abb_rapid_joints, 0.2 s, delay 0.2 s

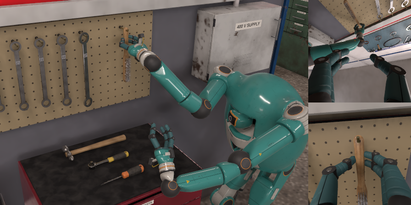R joints 111 -13 59 87 39 55 -48, 520 -424 491, -2 -99 15, -100 2 -2, 15, tips 0 -16 145, 12 17 146, -12 16 146. L joints 86 16 -15 26 -23 96 -37, 605 -3 267, -25 -75 61, 86 11 49, 49, tips 0 34 145, 12 -32 147, -12 -33 147. Torso joints 428. Camera 1299 978 1007, -50 -73 -46, -84 54 4
T_ROB_R: MoveAbsJ [111.0,-13.1,58.7,87.2,39.5,55.1,-47.8], vmax, fine, tool0;
T_ROB_R: g_MoveTo 14.8;
T_ROB_R: Set_thumb [0.0,-15.6,144.6];
T_ROB_R: Set_index [11.5,16.6,146.0];
T_ROB_R: Set_middle [-11.5,16.2,145.7];
T_ROB_L: MoveAbsJ [85.9,16.5,-15.2,25.6,-23.0,95.9,-36.8], vmax, fine, tool0;
T_ROB_L: g_MoveTo 49.3;
T_ROB_L: Set_thumb [0.0,33.6,145.3];
T_ROB_L: Set_index [11.5,-32.5,146.8];
T_ROB_L: Set_middle [-11.5,-33.3,146.6];
Set_torso [428.2];

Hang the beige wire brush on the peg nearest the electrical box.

T_ROB_R: MoveAbsJ [111.0,-12.1,59.3,87.4,40.2,53.9,-48.1], vmax, fine, tool0;
T_ROB_R: g_MoveTo 0.2;
T_ROB_R: Set_thumb [0.0,13.6,128.6];
T_ROB_R: Set_index [11.5,-9.1,134.3];
T_ROB_R: Set_middle [-11.5,-10.0,132.5];
T_ROB_L: MoveAbsJ [85.9,16.5,-15.2,25.5,-23.0,95.9,-36.8], vmax, fine, tool0;
T_ROB_L: g_MoveTo 50.1;
T_ROB_L: Set_thumb [0.0,33.7,145.1];
T_ROB_L: Set_index [11.5,-32.8,146.9];
T_ROB_L: Set_middle [-11.5,-33.5,146.6];
